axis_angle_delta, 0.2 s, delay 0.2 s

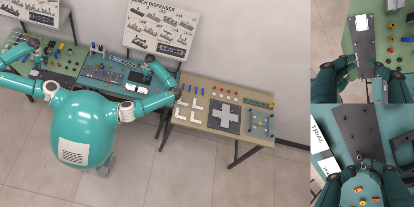R 502 -279 842, -1 0 -100, 97 -26 -1, 1, tips 0 -11 145, 12 10 147, -12 6 146. L 314 406 948, 1 0 -100, 98 -18 1, 30, tips 0 24 146, 12 -23 146, -12 -23 146. Base. Camera -600 -367 2462, 49 -1 -87, 21 -97 13

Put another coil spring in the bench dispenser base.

right position: 2.1 8.7 1.9; rotation: -0.01 0.03 -1.00 3.8; gripper: 0.0; thumb: 0.0 0.4 -0.1; index: 0.0 -0.6 -0.2; middle: 0.0 -0.1 -0.1
left position: 0.0 0.0 0.0; gripper: 3.0; thumb: 0.0 0.0 0.0; index: 0.0 0.0 0.0; middle: 0.0 0.0 0.0
base: 0.0 0.0 0.0
